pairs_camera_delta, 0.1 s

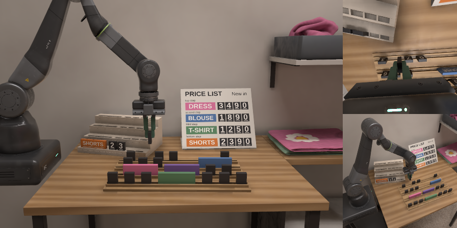R -76 71 1209, 2 98 20, 100 -2 -1, 11. Base. Camera 1225, -1 -98 -20

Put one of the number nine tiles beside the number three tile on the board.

position x=-15 y=-1 z=+17 rotation rx=-0.2 ry=-16.7 rz=-3.4 grip=-11 | base forward=+0 left=+0 turn_left=+0.0
